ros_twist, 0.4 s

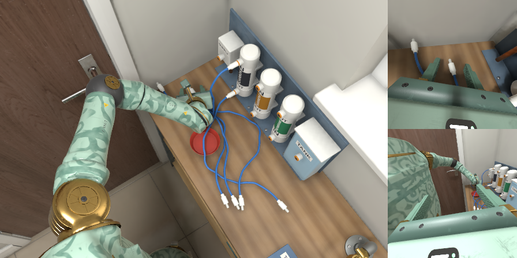R 310 -88 366, -21 98 -7, 98 21 3, 110. L 446 588 37, 23 76 -61, 96 -29 0, 58. Base. Camera 248 21 1103, 12 37 -92, 90 -43 -6

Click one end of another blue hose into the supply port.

right_twist: {linear: {x: 0.000, y: 0.000, z: 0.000}, angular: {x: 0.00, y: 0.00, z: 0.00}}
right_gripper: {position: 0.110}
left_twist: {linear: {x: 0.005, y: 0.010, z: -0.009}, angular: {x: 0.00, y: 0.00, z: 0.00}}
left_gripper: {position: 0.036}
cmd_vel: {linear: {x: 0.000, y: 0.000}, angular: {z: 0.000}}
